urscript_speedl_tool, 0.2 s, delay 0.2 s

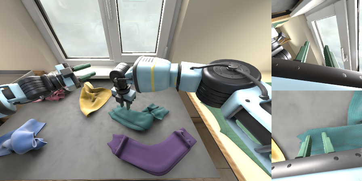R -58 406 308, 0 100 0, 89 0 -46, 29. L -223 230 397, 74 2 68, -57 -52 63, 40. Base. Head 0 43. Camera 608, 0 68 73, 100 0 0

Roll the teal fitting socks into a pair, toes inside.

speedl(in_tool([-0.001, -0.002, 0.006, 0.00, 0.00, 0.00]), a=5) # right
rq_move(187) # right
speedl(in_tool([0.000, 0.000, 0.000, 0.01, -0.02, 0.04]), a=5) # left
rq_move(161) # left
set_base([0.000, 0.000, 0.00])
set_head([0.00, 0.00])
